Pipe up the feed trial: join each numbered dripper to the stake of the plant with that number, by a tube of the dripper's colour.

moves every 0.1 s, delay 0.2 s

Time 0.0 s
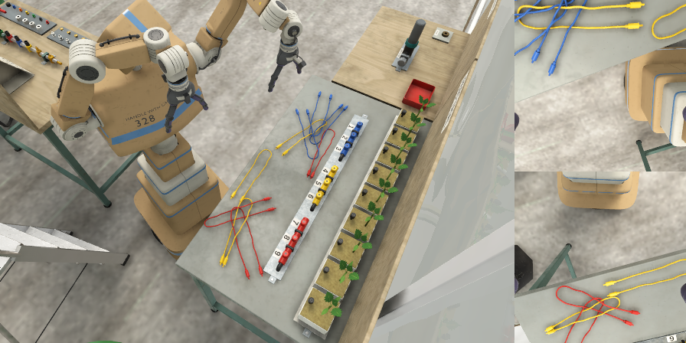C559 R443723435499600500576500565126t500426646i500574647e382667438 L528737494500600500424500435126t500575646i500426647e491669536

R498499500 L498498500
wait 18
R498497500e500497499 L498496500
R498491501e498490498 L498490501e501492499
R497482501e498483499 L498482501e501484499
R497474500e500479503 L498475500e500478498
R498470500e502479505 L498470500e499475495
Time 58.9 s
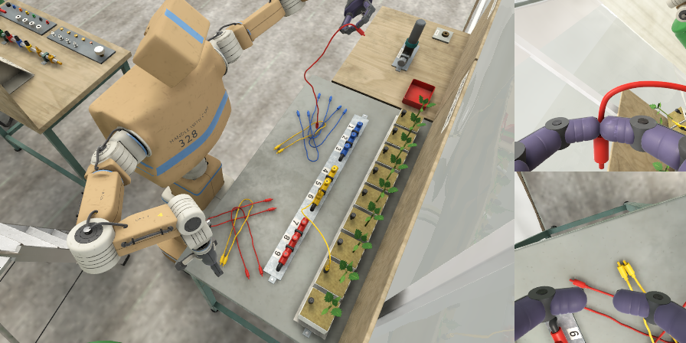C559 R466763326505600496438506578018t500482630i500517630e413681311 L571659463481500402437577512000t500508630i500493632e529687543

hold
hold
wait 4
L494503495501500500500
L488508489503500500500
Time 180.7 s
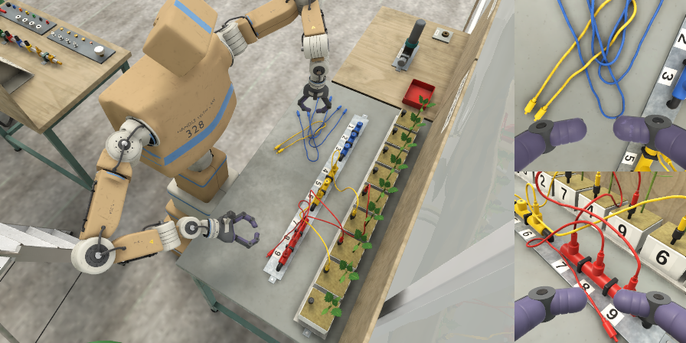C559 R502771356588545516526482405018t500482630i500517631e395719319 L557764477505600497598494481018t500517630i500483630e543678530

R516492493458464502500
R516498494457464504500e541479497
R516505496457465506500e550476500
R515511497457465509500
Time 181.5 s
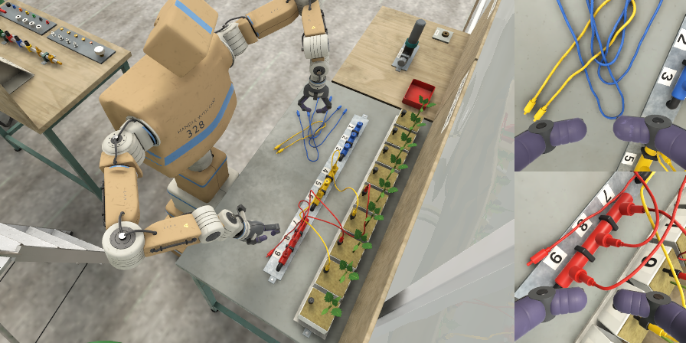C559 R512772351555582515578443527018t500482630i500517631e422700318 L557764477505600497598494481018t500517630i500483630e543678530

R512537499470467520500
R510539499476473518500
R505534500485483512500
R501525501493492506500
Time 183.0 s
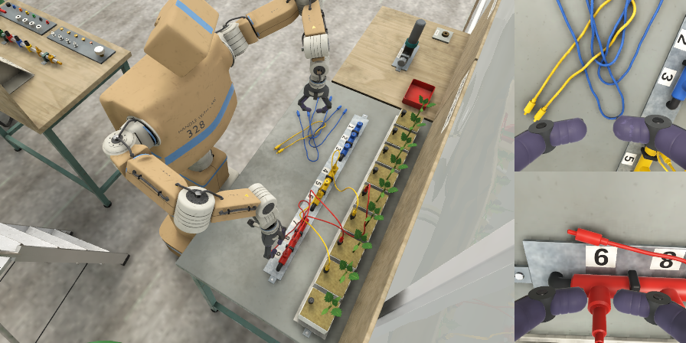C559 R519795349521597487551500586018t500482630i500517631e460699341 L557764477505600496598494481018t500517630i500483630e543678530

hold
R499506500
R500515500500500499500
R501523501
R501525501
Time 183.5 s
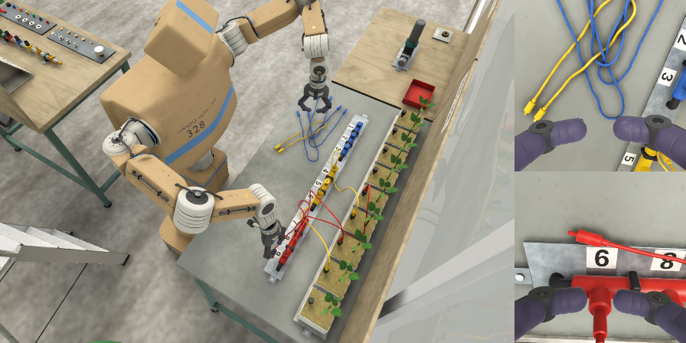C559 R518796349521597487551500586018t500482630i500517631e460699341 L557764477505600496598494481018t500517630i500483630e543678530

R500523501
R499518501500500499500
R494511503
R488503506
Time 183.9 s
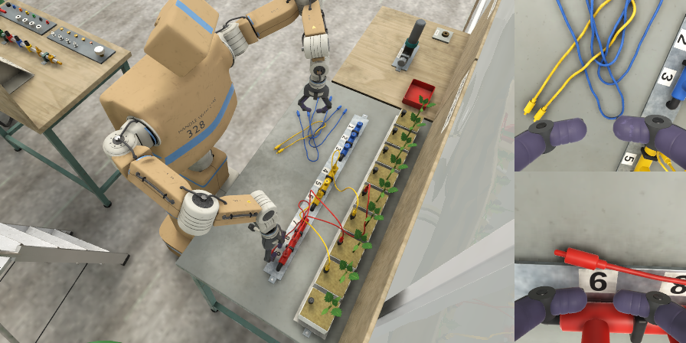C559 R519806350522597487551500586018t500482630i500517631e462707343 L557764477505600496598494481018t500517630i500483630e543678530

R482500509e496497495
R480501511
R480501512
R480501511
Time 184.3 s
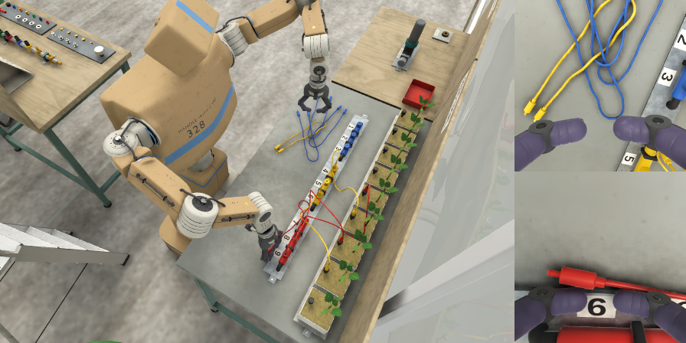C559 R516810352522597487551500586018t500483630i500517630e461708341 L557764477505600496598494481018t500517630i500483630e543678530

R481500510
R485498508
R491492505501500502500
R496486501502500504500
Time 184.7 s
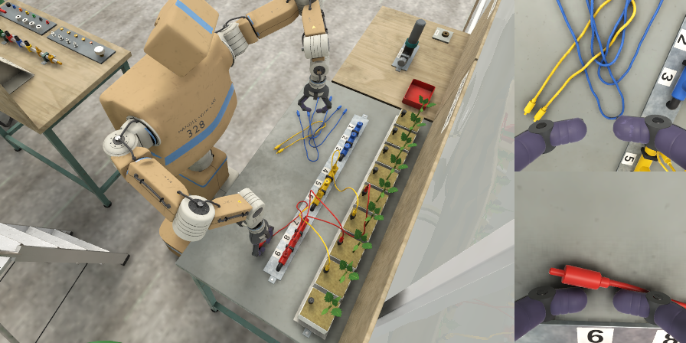C559 R508810356523597487551500586018t500483630i500517630e459708339 L557764477505600496598494481018t500517630i500483630e543678530

R497479501504500506500
R496476502505500509500
R494478503506500509500
R494482504505500508500
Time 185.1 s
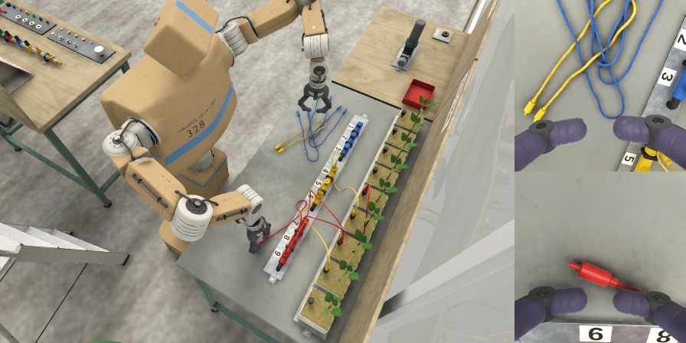C559 R506806358518598489551500586018t500483630i500517630e458705338 L557764477505600496598494481018t500517630i500483630e543678530

R495489502503500505500
R497495501
hold
hold
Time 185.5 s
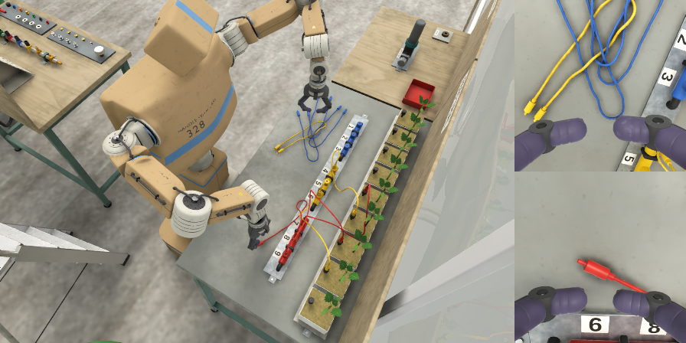C559 R504799359507600496551500586018t500483630i500517630e459700339 L557764477505600496598494481018t500517630i500483630e543678530

R499500500500506500500e503500503
R500500500501513500500
R501501500502523500500
R501502500503532500500
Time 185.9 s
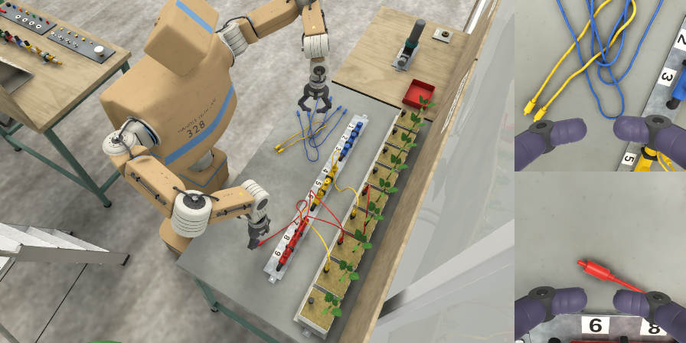C559 R504799359507600496554500584018t500483630i500517630e459700339 L557764477505600496598494481018t500517630i500483630e543678530

R500504500503536500500
R501503500503537500500
R501504501503536500500e502510503
R501504501502536500500e502508504
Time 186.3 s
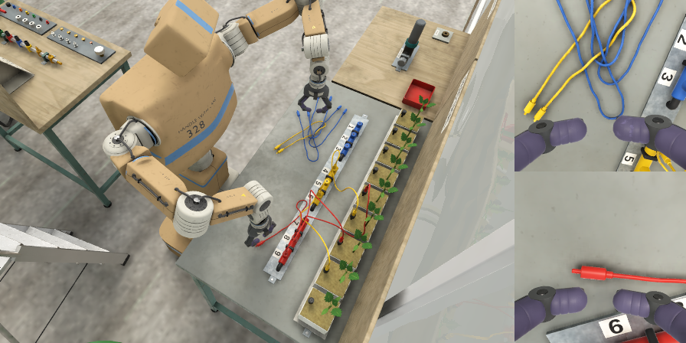C559 R504800359505600497579498562018t500483630i500517630e459704340 L557764477505600496598494481018t500517630i500483630e543678530

R501504501502537500500e503509504
R501504501502537500500
R501505501502536501500
R501506500502537501500
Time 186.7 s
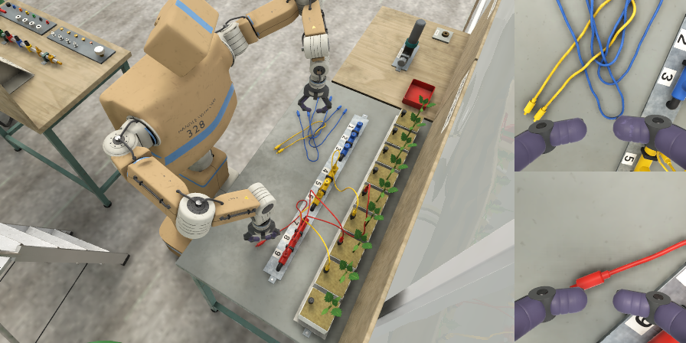C559 R506802360503600498600497507018t500483630i500517630e460707341 L557764477505600496598494481018t500517630i500483630e543678530

R501508500501537501500
R501510500501535501500
R500511501501526500500
R499511501500517500500
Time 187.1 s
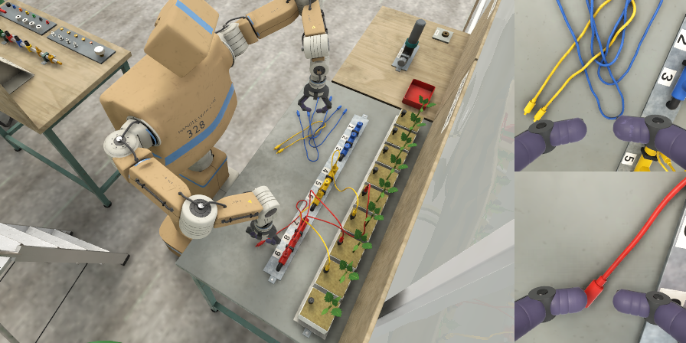C559 R506805360501600499590499456018t500483630i500517630e461713342 L557764477505600496598494481018t500517630i500483630e543678530

R499509500500508500500
R499506500
R498503500
hold
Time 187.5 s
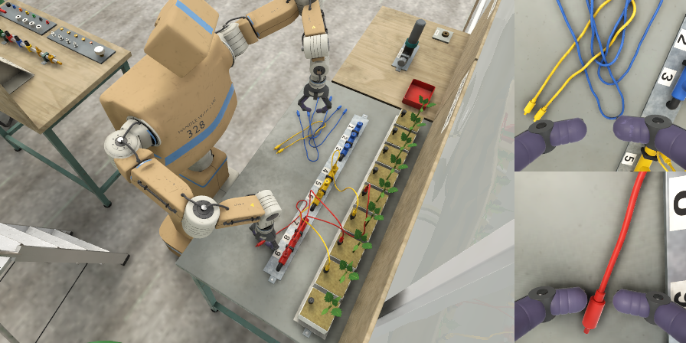C559 R507810360499600500574500433018t500483630i500517630e462717344 L557764477505600496598494481018t500517630i500483630e543678530

hold
Rt500504500i500495500
R498499499
hold
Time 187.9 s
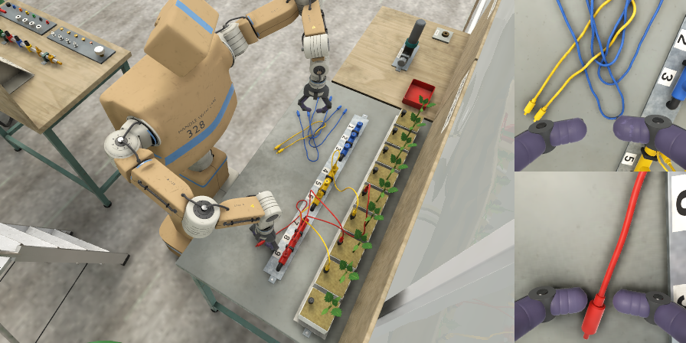C559 R507811360500600500574500433017t500483630i500517630e462718344 L557764477505600496598494481018t500517630i500483630e543678530

Rt500503500i500495500
R498499500t500503500
Rt500503500i500495500
Rt500508495i500486491
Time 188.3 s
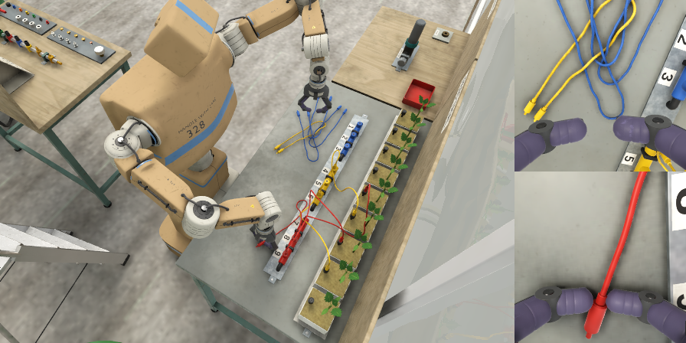C559 R507811360500600500574500433008t500487630i500511630e462718344 L557764477505600496598494481018t500517630i500483630e543678530

Rt500517486i500473477
Rt500521483i500469472
Rt500517488i500475480
R498498500t500514492i500479487
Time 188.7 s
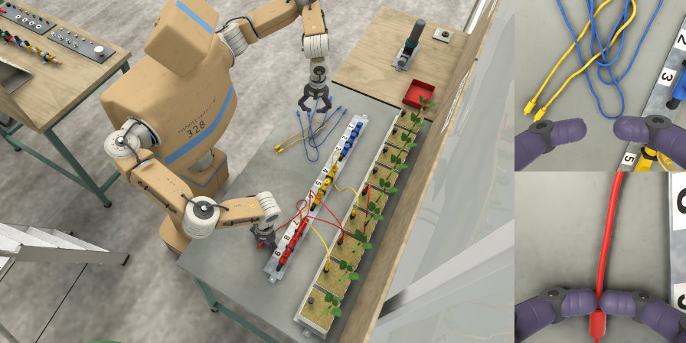C559 R507811360500600500574500433000t500490628i500507628e462718344 L557764477505600496598494481018t500517630i500483630e543678530

Rt500512494i500482489
Rt500513492i500481487
Ri500480486
R498498500t500514490i500479485
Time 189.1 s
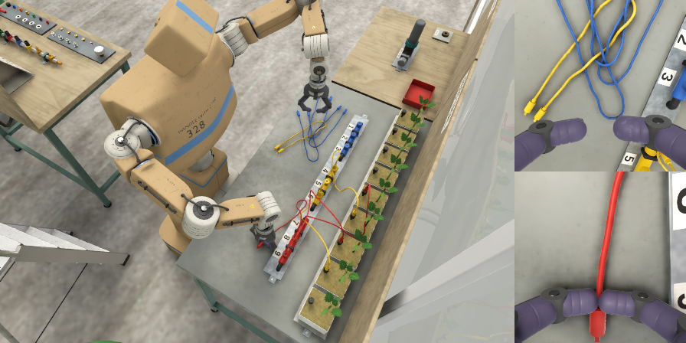C559 R507811360500600500574500433000t500491629i500507629e461718344 L557764477505600496598494481018t500517630i500483630e543678530

R498496500t500515490i500478484
R499490499500501499500t500515489
R499482498500502497500t500516489i500477483e497488493
R501468494500504492500i500476482
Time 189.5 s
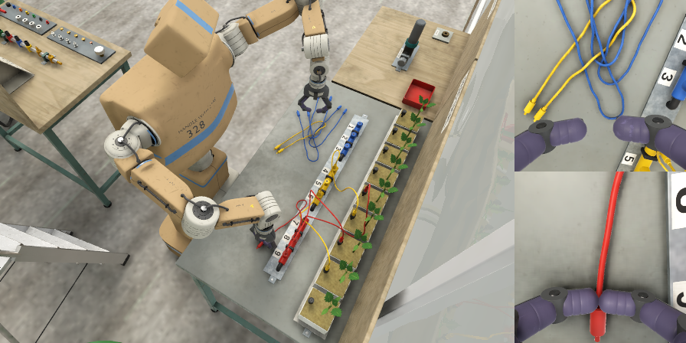C559 R507810360500600500574500433000t500491629i500507629e461718344 L557764477505600496598494481018t500517630i500483630e543678530

R503457488501508486500t500517488i500475481
R506451482503513477500t500518486i500473478
R508453479506516471500t500521484i500470474e443506460
R510454474508518467500t500523481i500468469e433520464
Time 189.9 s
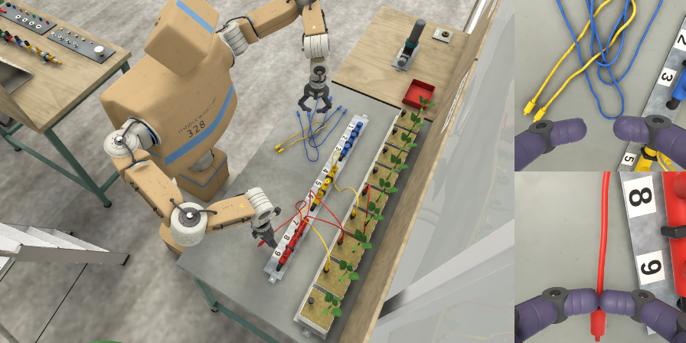C559 R509796357515599500567490427000t500491629i500507629e455711336 L557764477505600496598494481018t500517630i500483630e543678530

R512456469510519464500t500525478i500465465
R513460469512519464500t500524479i500466466
R515463468513518464500t500522482i500467470
R517467465513520464500t500520484i500469473
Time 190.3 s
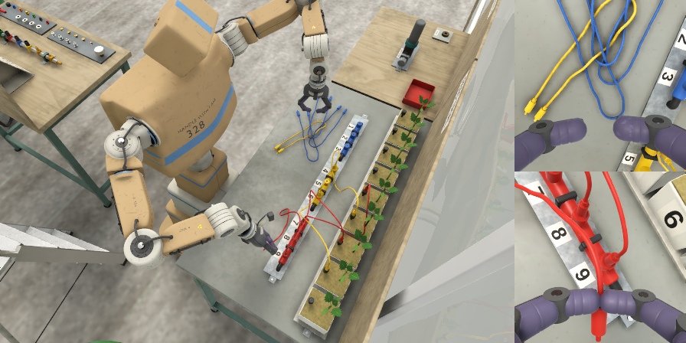C559 R515778346558582502538475411000t500492629i500507630e430715321 L557764477505600496598494481018t500517630i500483630e543678530

R519471462511521466500t500518486i500471476
R522477457510524468500t500516488i500474480
R525485454508526471500t500514490i500476483
R528496453504528474500t500512491i500480486e523540517
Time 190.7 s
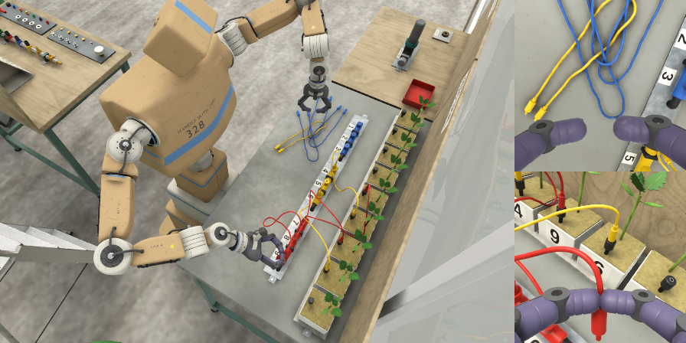C559 R523764332588547492500482402000t500492629i500507630e409723319 L557764477505600496598494481018t500517630i500483630e543678530

R530505454501528477500e539543524
R531513458499524478500e548544532
R530517463497519480500t500514490i500478484e552540539
R522516476496511485500e543528534
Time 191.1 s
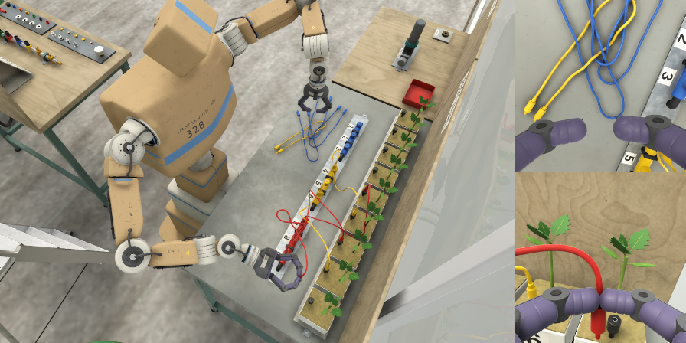C559 R534762314591521465465494406000t500492630i500507631e415737325 L557764477505600497598494481018t500517630i500483630e543678530

R513511488496505491500i500477483
R506507495t500515489i500476482
hold
R499499501500501500500t500516488i500475480
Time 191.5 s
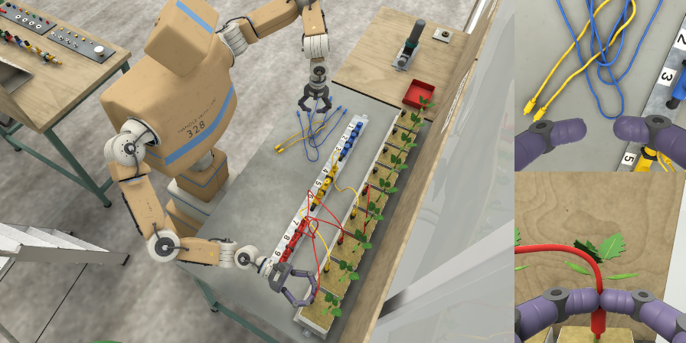C559 R544768302586499449449500414000t500492630i500507631e430748337 L557764477505600496598494481018t500517630i500483630e543678530

R499499501
hold
Rt500517487i500474478
R498499500
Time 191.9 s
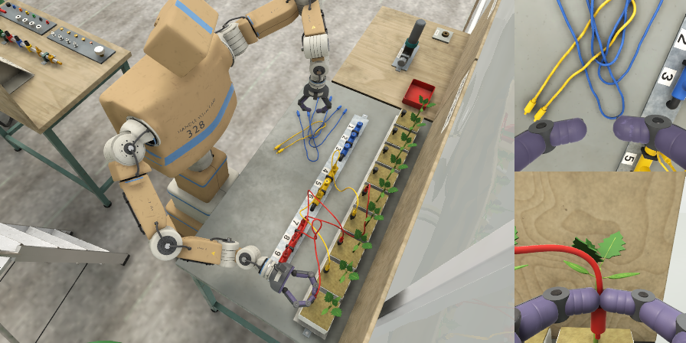C559 R545768302586499448448500414000t500492630i500507631e432749338 L557764477505600496598494481018t500517630i500483630e543678530

R496504502t500518486i500472477
R495509504
R495511504t500519485i500471475
R497510502
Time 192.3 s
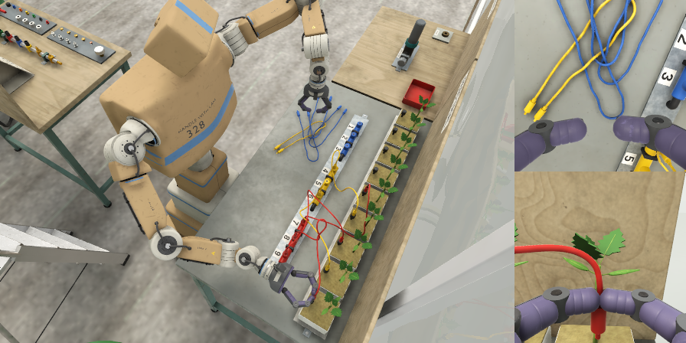C559 R544769303586499448448500414000t500492630i500507631e432749338 L557764477505600496598494481018t500517630i500483630e543678530

R499507500
R500503499t500520484i500470473
R501502499
R501502499t500521483i500469472
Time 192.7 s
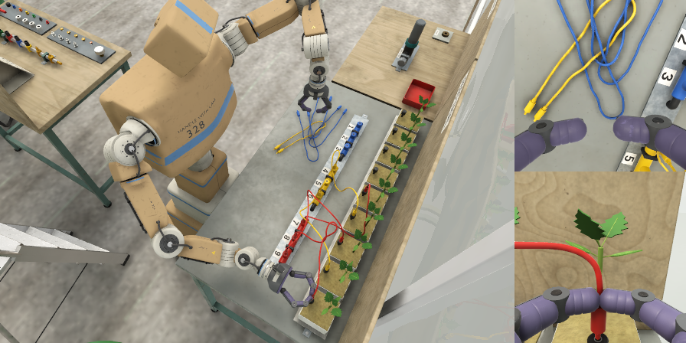C559 R544773303586499448448500414000t500492630i500507631e432752341 L557764477505600496598494481018t500517630i500483630e543678530

R500502500
R498503500t500521482i500468470
R497507500
R497511500t500522481i500467469
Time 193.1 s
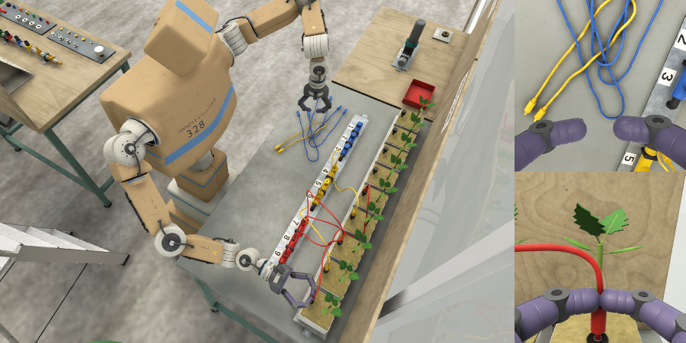C559 R544774303586499448448500414000t500492630i500507631e433752342 L557764477505600496598494481018t500517630i500483630e543678530

R497515501
R496519501t500523480i500466467
R496519501
R497514500t500524479i500465465
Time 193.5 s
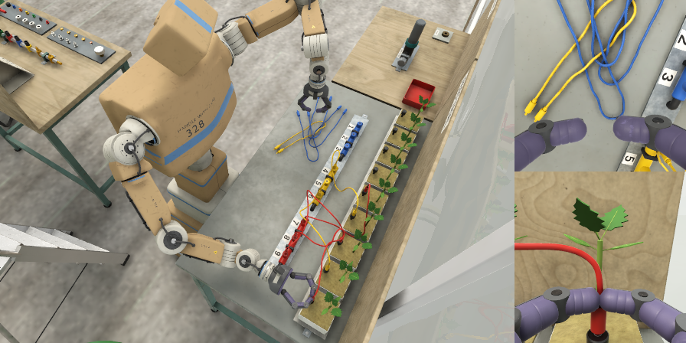C559 R544775303586497448448500414000t500492630i500507631e434753343 L557764478505600496598494481018t500517630i500483630e543678530

R497509500
R498503500t500525478i500464463
R498499500
R498496500t500525477i500464462
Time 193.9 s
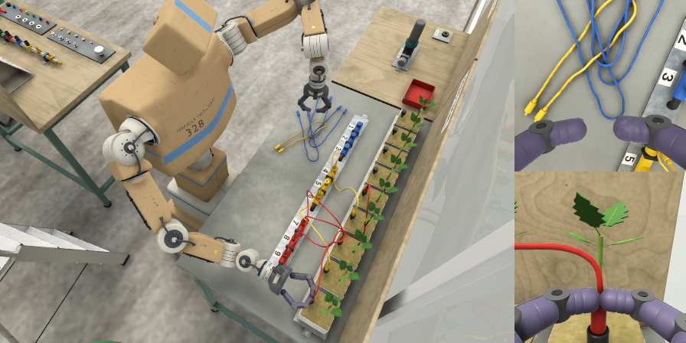C559 R544776303586498448448501414000t500492630i500507631e435753344 L557764477505600496598494481018t500517630i500483630e543678529

Rt500526476i500463460
hold
hold
Rt500526475i500462458
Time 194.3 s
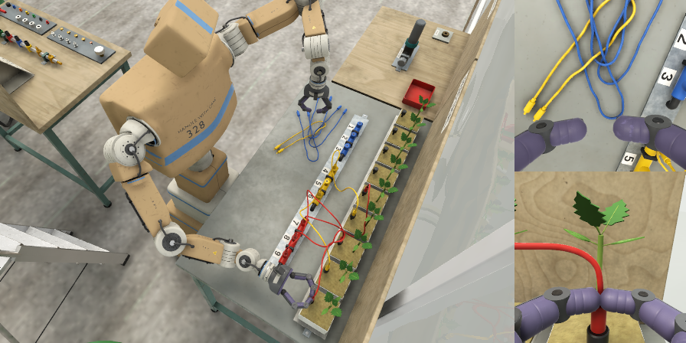C559 R544776303586499448448500414000t500492630i500507631e433753343 L557764477505600497598494481018t500517630i500483630e543678530

Rt500524477i500464462 L499499501500497500500
Rt500514487i500477479 L500500503500492500500
R499497500t500498498i500499495 L502502506499482501500
R498497500t500490501i500510499 L504505511499470502500
R495496503t500490501i500512500e499497497 L506508515499459502500
